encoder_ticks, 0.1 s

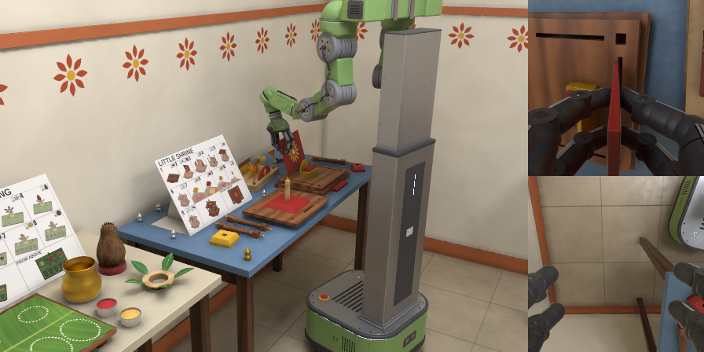R joints 75 -28 85 54 123 144 -57, 180 -564 265, 0 0 -100, -26 97 0, 93, tips 18 -55 147, 18 55 147, -18 54 147, -18 -54 147. L joints -11 -8 54 50 66 -142 -96, 436 83 153, -27 -12 -96, 93 23 -29, 0, tips 18 7 146, 18 -9 146, -18 -8 146, -18 7 146. Torso joints 787. Base. Camera -1184 1826 895, 67 -66 -34, -70 -71 0
2899,1727,3013,2665,3447,3688,1401,93,18,-55,147,18,55,147,-18,54,147,-18,-54,147,1920,1960,2664,2615,2801,428,951,0,18,7,146,18,-9,146,-18,-8,146,-18,7,146,787,0,0,2048

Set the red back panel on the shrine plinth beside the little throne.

2899,1728,3013,2665,3447,3688,1402,94,18,-55,147,18,55,147,-18,55,147,-18,-55,147,1920,1975,2642,2613,2788,441,933,1,18,-19,130,18,28,121,-18,29,121,-18,-28,121,787,0,0,2048
